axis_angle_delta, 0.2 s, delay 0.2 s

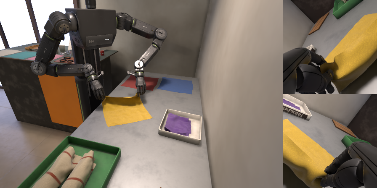R 301 -118 882, 27 10 -96, 94 -26 24, 0, tips 12 34 106, 17 44 106, 6 42 106, -11 39 103, -23 40 92. L 403 97 870, 14 -11 -98, -79 58 -18, 0, tips 18 -56 95, 18 -64 106, 4 -35 103, -11 -38 102, -23 -40 91. Base. Camera 1092 -549 1383, -63 61 -48, 69 73 3

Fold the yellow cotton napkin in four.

right position: 0.5 -0.4 0.4; rotation: 0.17 0.98 0.01 0.8; thumb: 0.4 3.0 -1.4; index: -0.1 -1.6 -0.7; middle: -0.1 -0.9 -0.5; ring: 0.0 0.0 0.0; little: 0.0 0.0 0.0
left position: 0.6 -0.1 0.5; rotation: 0.65 0.76 0.01 1.0; thumb: -0.2 -0.4 -0.2; index: 0.0 0.4 -0.1; middle: 0.0 0.2 -0.1; ring: 0.0 -0.1 0.0; little: 0.0 0.0 0.0
base: 0.0 0.0 0.0
